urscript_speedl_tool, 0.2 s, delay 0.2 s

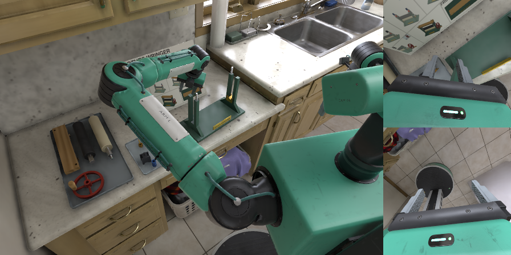R 516 577 625, 0 100 0, 98 0 20, 110. L -23 667 850, -21 95 25, 96 25 -15, 44. Base. Camera 856, 0 73 68, 100 0 0

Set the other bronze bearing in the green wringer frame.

speedl(in_tool([0.000, -0.002, 0.000, 0.00, 0.00, 0.00]), a=5) # right
rq_move(0) # right
speedl(in_tool([-0.165, -0.087, 0.112, -0.39, -0.19, 0.60]), a=5) # left
rq_move(153) # left
set_base([0.000, 0.000, 0.00])
